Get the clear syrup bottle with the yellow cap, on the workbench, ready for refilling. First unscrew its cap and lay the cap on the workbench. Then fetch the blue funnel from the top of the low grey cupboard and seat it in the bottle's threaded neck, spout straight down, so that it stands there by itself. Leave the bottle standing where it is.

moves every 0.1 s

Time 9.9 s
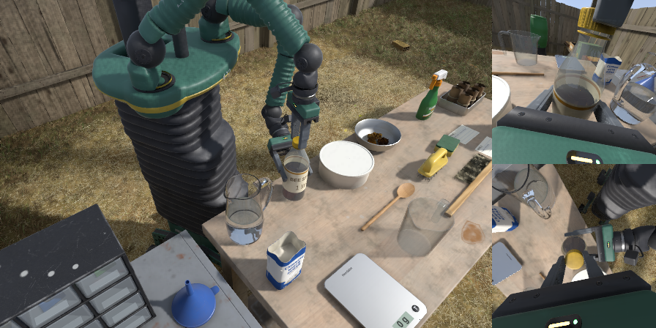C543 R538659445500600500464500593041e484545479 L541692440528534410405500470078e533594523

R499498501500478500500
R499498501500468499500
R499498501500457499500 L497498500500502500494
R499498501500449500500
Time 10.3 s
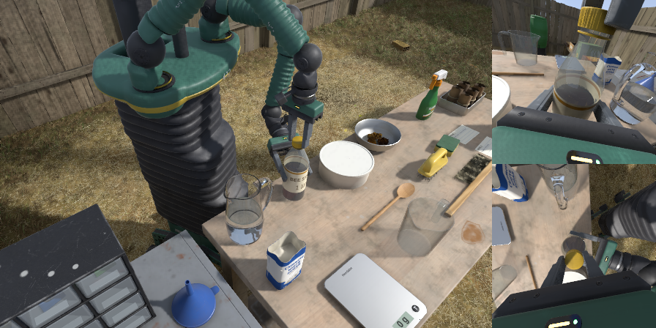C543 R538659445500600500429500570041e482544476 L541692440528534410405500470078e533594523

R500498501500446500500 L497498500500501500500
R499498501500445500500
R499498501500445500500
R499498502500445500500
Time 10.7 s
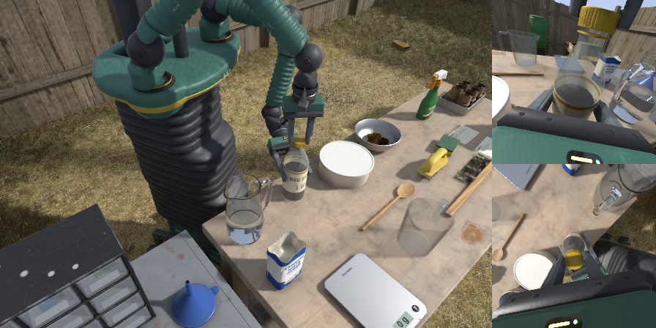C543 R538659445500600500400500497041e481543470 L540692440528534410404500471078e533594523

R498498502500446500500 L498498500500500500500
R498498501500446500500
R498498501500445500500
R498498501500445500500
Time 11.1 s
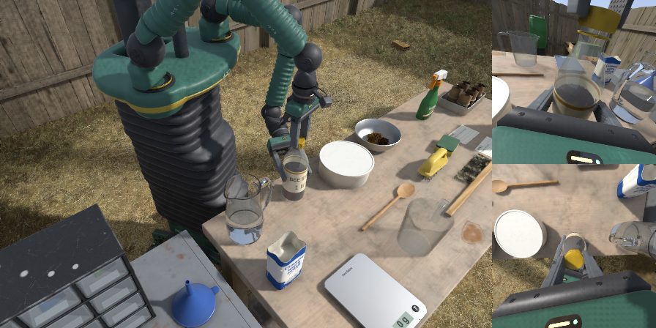C543 R538659445500600500442500419041e478542464 L540692440528534410404501471078e533594523

R498498501500445500500
R498498500500445500500
R498498500500446500500
R498498500499446500500
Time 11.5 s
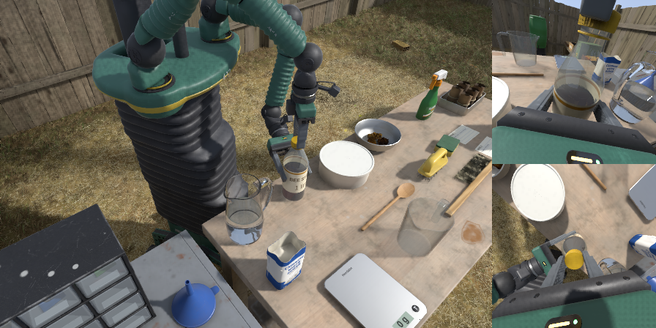C543 R539659445500600500519500402041e476543458 L540692440528534410404501471077e532594523

R498498500499445500500
R498498500499445500500
R498498500499446500500
R498498500499446500500
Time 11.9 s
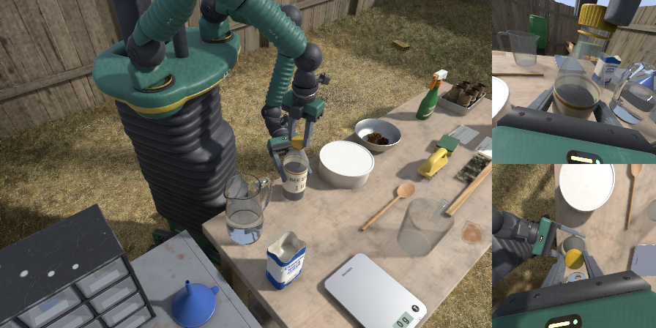C543 R538659446500600500584500446041e475544453 L540692440528535410404501471077e533594523

R498498500499445500500
R498498499499445500500
R499498499499445500500
R499498499499445500500
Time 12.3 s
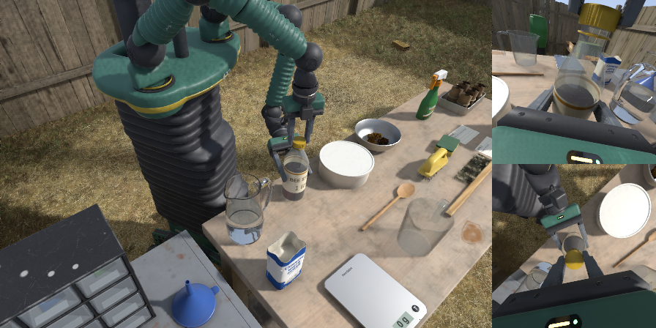C543 R538658446500600500597500525041e473546447 L540692440528535410404500471077e533594523

R499498500499446499500
R499498500499446499500
R499498500500451500500
R499498500500458500500
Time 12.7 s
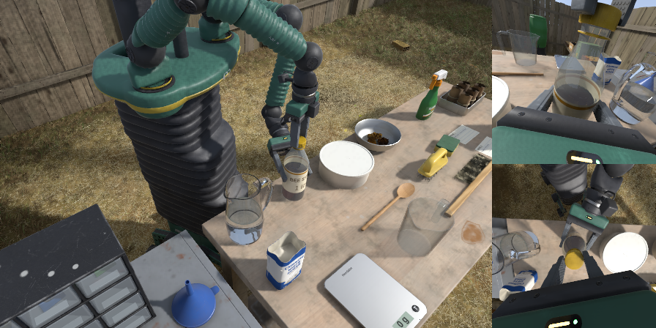C543 R538658445500600500559500580041e471549441 L540692440528534410404500471077e533594523

R500497501500469500500
R500495501499479499500
R500495501499489499500
hold
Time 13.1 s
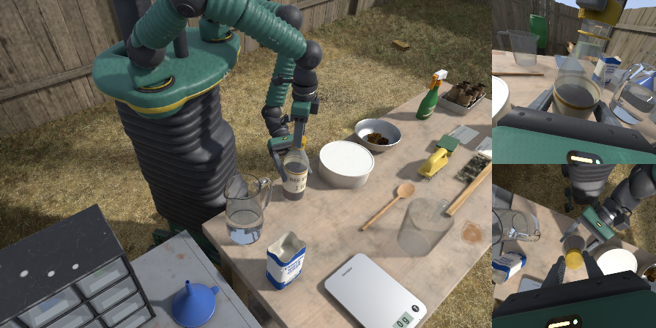C543 R538657445500600500529500596041e470549439 L540692440528534410404500471078e533594523

R499498501500500500500
hold
R499498501 L498498501500500500533
R499496501
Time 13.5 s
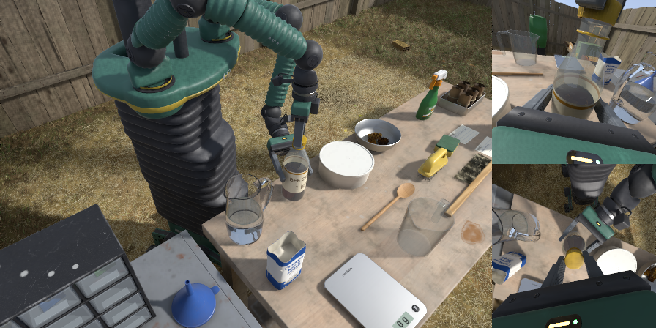C543 R538657445500600500529500596041e470549438 L540692440528534410404500471094e533594523

R499492501
R500488499500501500500
R501485494500502500500 L500499502
R503487485500506500500 L499497505
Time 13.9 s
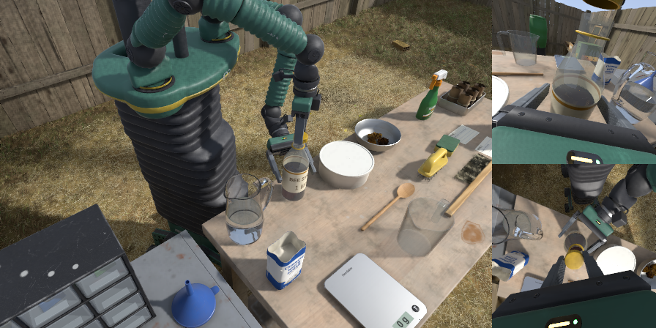C543 R539652443501600500531500595041e469548439 L540692440528534410404500471110e533594523

R506490475500510500500 L497495511
R509497462500514500500 L494492519
R511503453500517500500 L491489527
R511511453500519500500 L491483533499501500500
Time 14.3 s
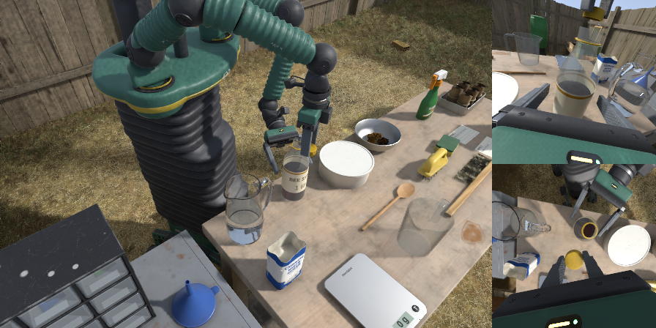C543 R543652426500600501551499586041e470553435 L537688449528534410404500471110e534590526

R510519458499520500500 L491477536499502500500
R507529469499520500500 L494468536499504499500
R505538480499521499500 L497461534498506499500
R503547491499521499500 L500454530497507499500
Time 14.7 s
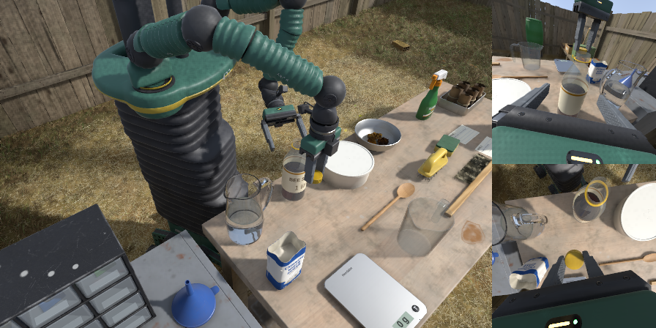C543 R546664414499600501572500569041e476565431 L535677462523533409403501475110e537578534

R501553498499520499500 L502449528496508499500
R500557501499518500500 L504446527496509498500
R500557503499515499500 L504445527496510498500
R499557503499511499500 L504445527496510499500
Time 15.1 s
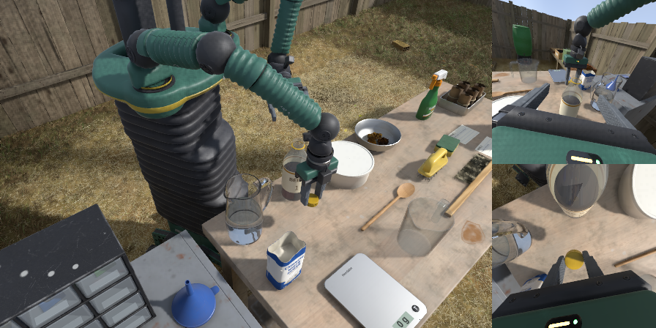C543 R546691413499600501589500546041e482579430 L537652475511528405401502489110e533557547

R499555502499507499500 L504445527496510499500
R499548501 L504445526497510498500
R499540502 L503445526497510498500
R499529502 L503444527496510499500
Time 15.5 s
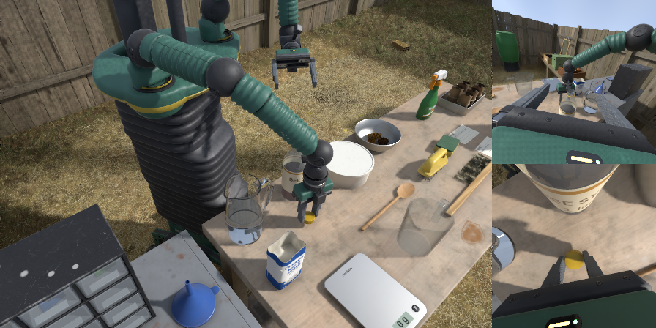C543 R546711413499600500591500542041e486594431 L539629486498524403400504502110e521539559

R499518502 L504445527496510499500
R500509501 L503451524497509499500
R500504501 L502458521497508499500
R499501501 L502468516497506499500
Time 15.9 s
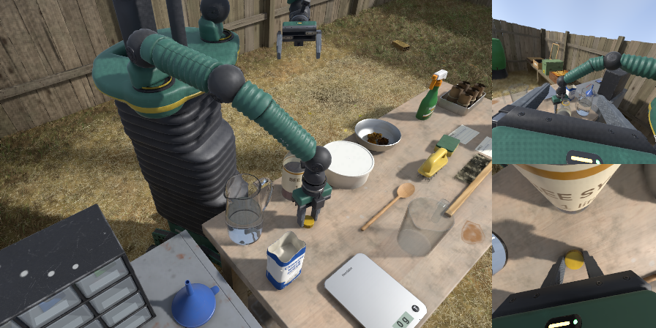C543 R546715413500600500591500542041e487600432 L540610496487521403401505514110e508530566

L501478510498504499500
L501488505
hold
L499498500
hold
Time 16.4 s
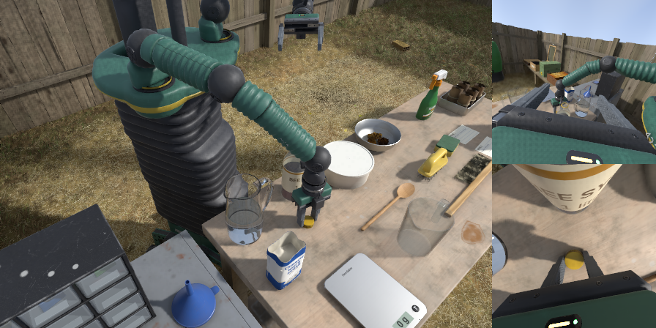C543 R546716413500600500591500542041e487600432 L541606497485520403402506516110e506528567

R499498501500500500517
hold
hold
hold
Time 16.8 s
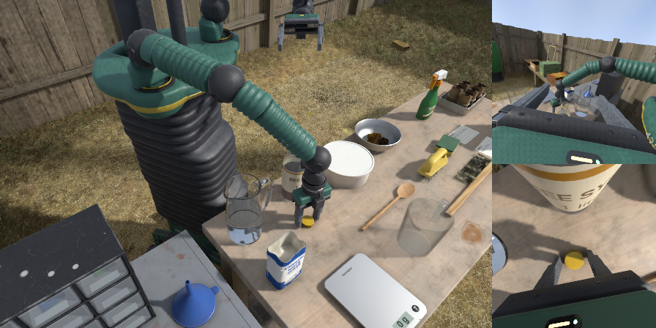C543 R546716413500600500591500542058e487599432 L541606497485520403402506516110e506528567

hold
R499494500
R498487500500501500500
R498476500500503500500
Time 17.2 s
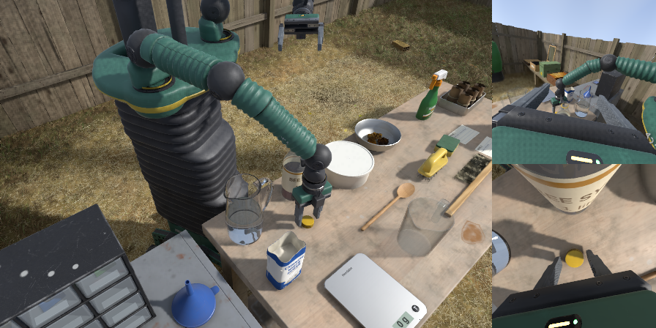C543 R546713413500600500591500542058e486597432 L541606497485520403402506516110e506528567

R497464499500505500500
R496452498500508500500
R494444497501511500500
R492440495501514500500
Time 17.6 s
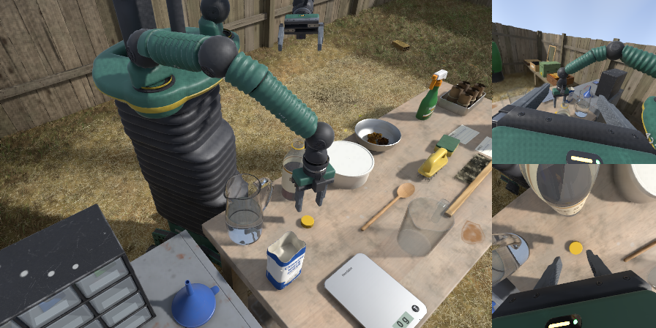C543 R545692412501600500596499529058e483581430 L541606497485520403402506516110e506528567

R490440494500516501500
R486445490500519501500
R482452487501521501500
R476460481501525500500e479476495
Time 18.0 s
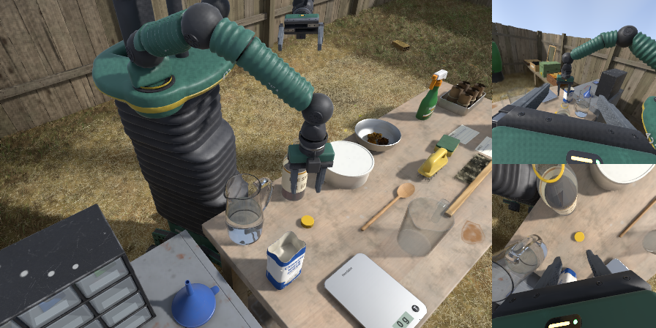C543 R539670407500600500600500500058e476564431 L541606497485520403402506516110e506528567

R471467477501527500500
R468473475501528500500
R467478474501529501500
R466484474500529501500
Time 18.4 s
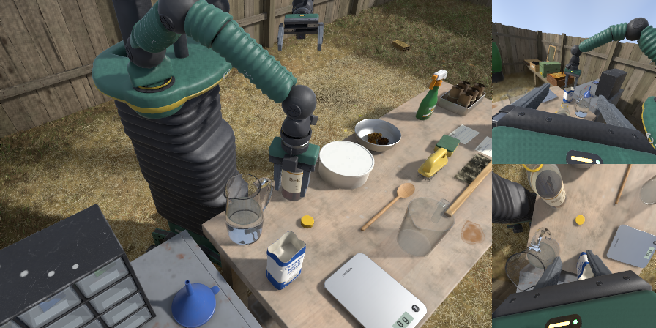C543 R525660395500600500591500458058e466555430 L541606497485520403402506516110e506528567

R466489474500529501500
R466493473500529501500
R466496473500529500500
R465499473500529500500
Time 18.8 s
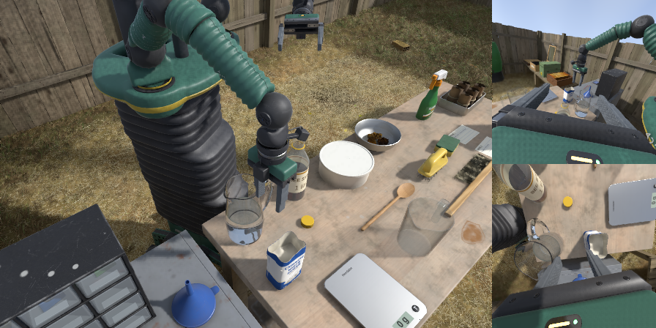C543 R511658384500600500565500424058e459551428 L541606497485520403402506516110e506528567

R464499473500529500500
R465498472500529500500
R465498473500529500500
R465499473500529500500
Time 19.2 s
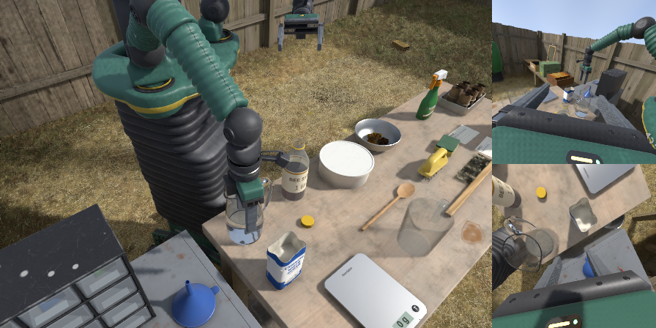C543 R496658371500600500526500403058e454551425 L541606497485520403402506516110e506528567

R465500473500528501500
R464503472500527501500
R462507471500527500500
R460514469500526500500
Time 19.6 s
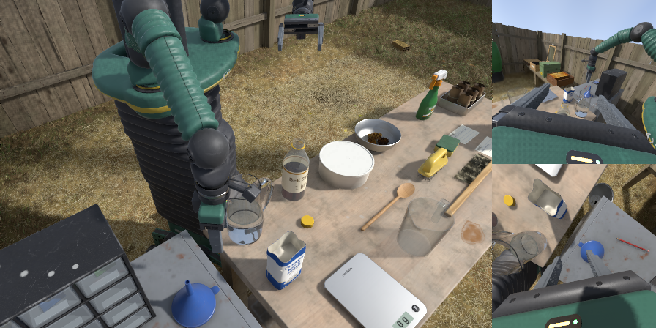C543 R483660360500600501490501401058e449555421 L541606497485520403402506516110e506528567

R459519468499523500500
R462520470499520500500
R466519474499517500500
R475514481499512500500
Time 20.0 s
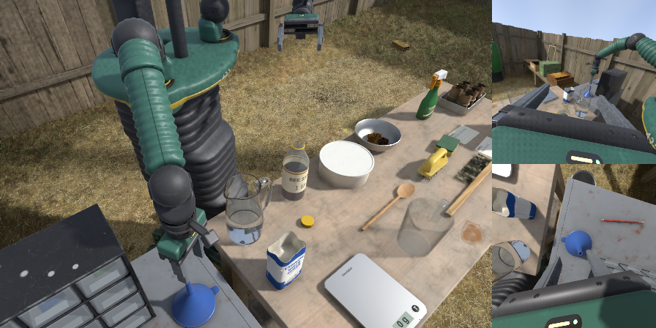C543 R465670346500600501458501409058e444565413 L540606497485520403402506516110e506528567

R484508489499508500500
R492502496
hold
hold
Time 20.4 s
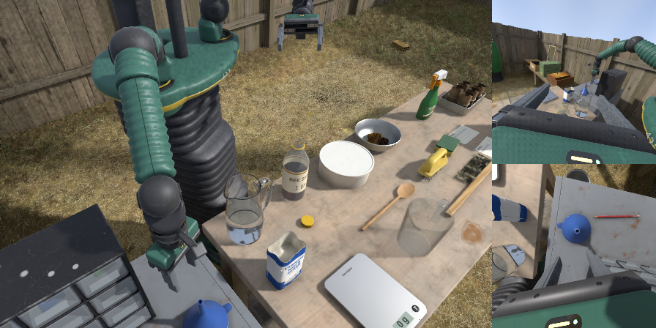C543 R462672343500600500453500412058e443568411 L541606497485520403402506516110e506528567

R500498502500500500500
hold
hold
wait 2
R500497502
